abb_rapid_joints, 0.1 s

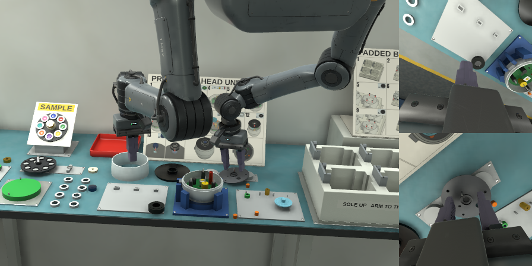R joints 19 8 -51 61 -45 -70 132, 361 -75 45, -2 -17 -99, -67 -73 14, 42. L joints -25 -4 10 113 -19 -87 11, 276 271 156, 0 0 -100, 6 -100 0, 0. Torso joints 690. Base. Camera -968 487 780, 87 -29 -40, -30 -95 4
T_ROB_R: MoveAbsJ [19.0,7.6,-51.5,61.1,-45.3,-70.3,132.1], vmax, fine, tool0;
T_ROB_R: g_MoveTo 41.8;
T_ROB_L: MoveAbsJ [-25.2,-4.2,10.5,112.9,-19.1,-87.3,11.4], vmax, fine, tool0;
T_ROB_L: g_MoveTo 0.0;
Set_torso [689.7];
Set_base [0.0,0.0,0.0];

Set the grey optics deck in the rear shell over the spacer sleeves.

T_ROB_R: MoveAbsJ [19.9,7.4,-54.1,57.6,-41.7,-66.9,130.3], vmax, fine, tool0;
T_ROB_R: g_MoveTo 42.3;
T_ROB_L: g_MoveTo 0.2;
Set_base [0.1,0.0,0.0];
